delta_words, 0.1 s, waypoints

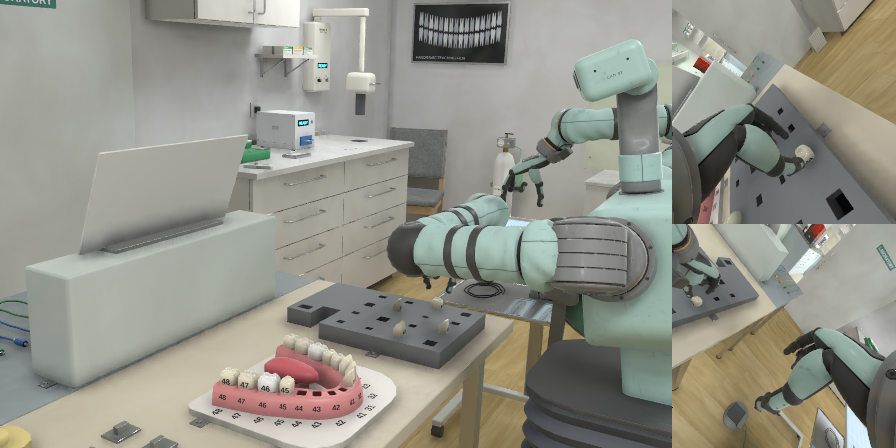R 436 310 1605, 1 100 0, -91 1 42, 48, tips 13 -2 104, 13 80 105, 5 37 62. L 231 471 1450, 0 100 0, 85 0 -53, 20, tips 13 -16 105, 13 -62 105, 6 -37 63. Base. Camera 556, 1 23 97, 100 -2 0

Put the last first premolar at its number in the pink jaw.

R right 0 tipaway 0 close 1t500500500i500500500m500500499 L down 4 open 1t500500500i500500500m500500500 B500499500
